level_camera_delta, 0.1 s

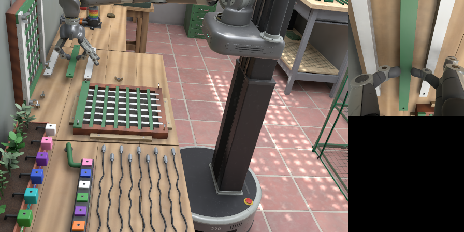R -368 780 1615, 3 100 0, 99 -3 12, 22, tips 0 -25 158, 30 106 171, 0 21 160, -30 107 170. Base. Camera 1600, 7 54 84, 99 -13 0

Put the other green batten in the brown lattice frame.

R500495500500500500486t500503499i500506495m500496498r500500499 B500500500
